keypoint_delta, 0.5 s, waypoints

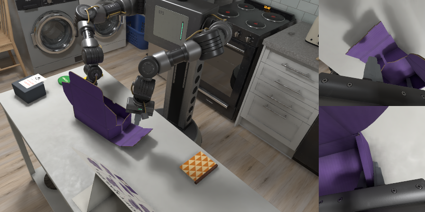R -308 899 997, -22 93 -29, -78 0 62, 9. L -34 795 820, -12 99 8, -99 -12 1, 0. Camera 918, 5 65 76, 100 -8 0

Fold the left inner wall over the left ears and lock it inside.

R500509501488497499503497487 L525502473500499512497500497
